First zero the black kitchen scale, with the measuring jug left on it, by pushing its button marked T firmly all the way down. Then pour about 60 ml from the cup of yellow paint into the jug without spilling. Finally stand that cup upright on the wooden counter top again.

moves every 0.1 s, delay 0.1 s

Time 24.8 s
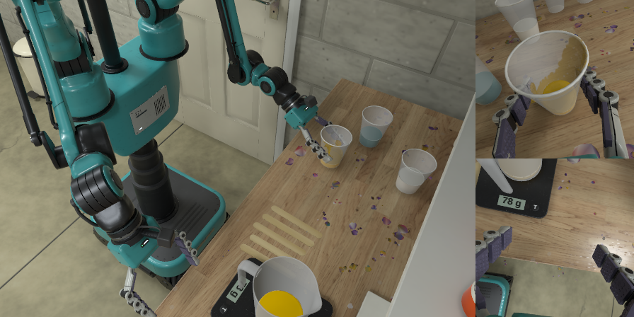C547 R468681325542587472444501417116e406572423 L566698434566550444435500424066e486587501

L500505501
L500498501
hold
hold
hold
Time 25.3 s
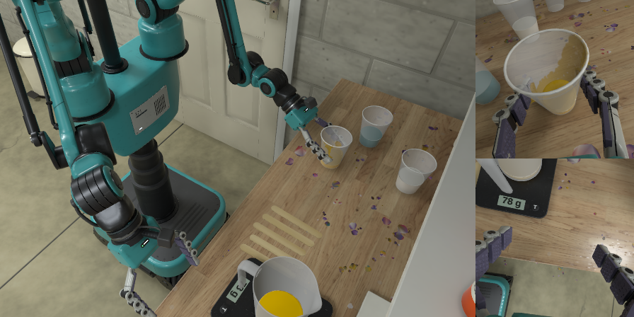C547 R468681325542587472444500417116e406572423 L566699433566550444435500424066e487588501

L499497502
hold
L500498502500500500540
L500499502500500500540
L500498501500500500540
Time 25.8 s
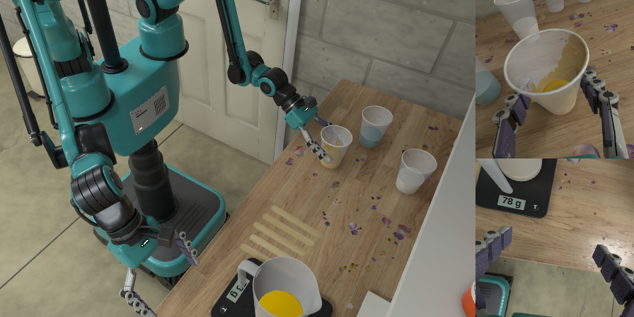C547 R468681325542587472444501417116e406572423 L566698434566550444435500424067e486588501

L500498501500500500540
L500498501500500500525
hold
L498497503
L495494506
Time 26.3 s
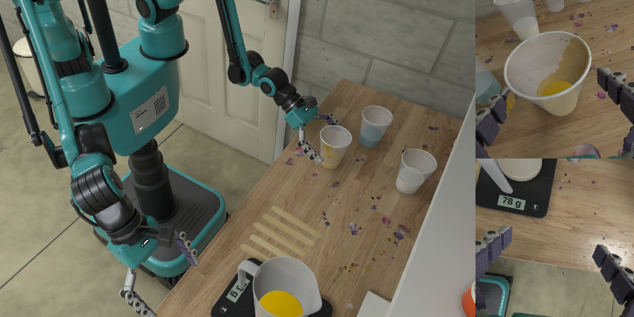C547 R468681325542587472444501417116e406572423 L566698434566550444435500424116e486588501

L489488510
L482480516
L476472521
L470464526
L468460528
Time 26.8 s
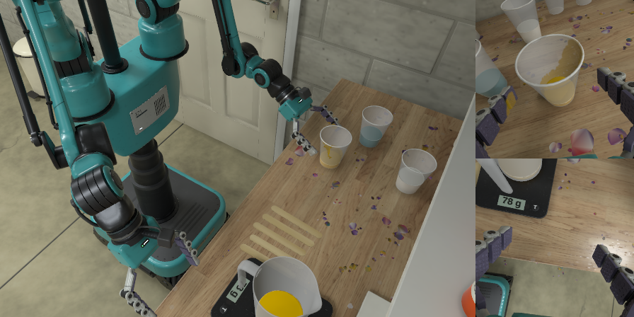C547 R468681325542587472444501417116e406572423 L560693438566550444435500424116e483583504

L468460528
L472465525
L478472520
L485480514
L492488509
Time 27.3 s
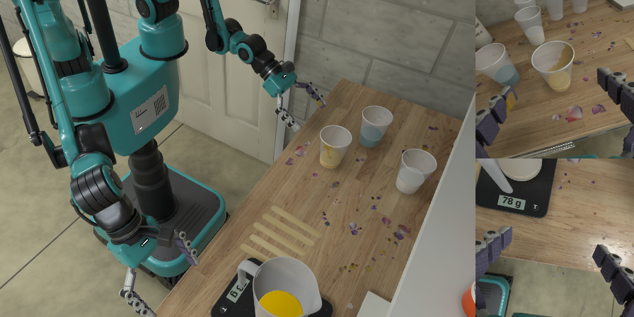C547 R468681325542587472444501417116e406572423 L549679447566550444435500424116e471569514

L496494505
hold
hold
hold
hold
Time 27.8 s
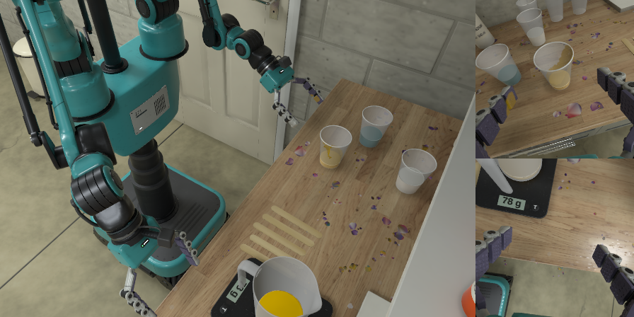C547 R468681325542587472444501417116e406572423 L548678449566550444435500424116e468567516

hold
hold
hold
hold
hold
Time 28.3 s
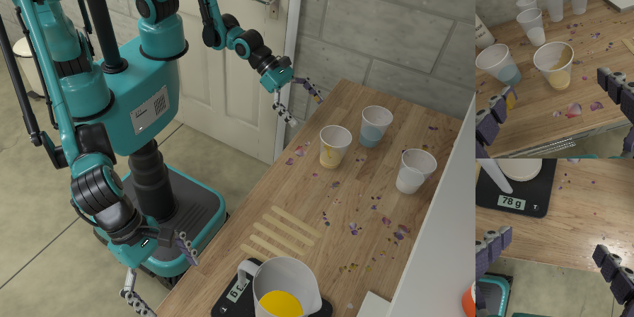C547 R468681325542587472444501417116e406572423 L548678449566550444435500424116e468567516

hold
hold
hold
hold
hold
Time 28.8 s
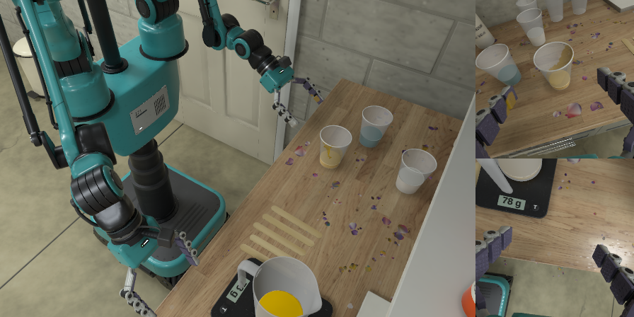C547 R468681325542587472444500417116e406572423 L548678449566550444435500424116e468567516

hold
hold
hold
hold
hold
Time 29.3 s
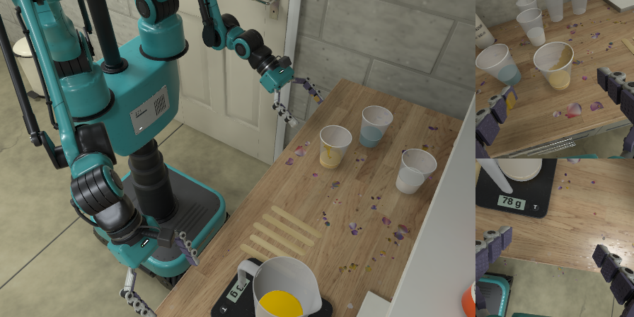C547 R468681325542587472444501417116e406572423 L548678449566550444435500424116e468567516

done
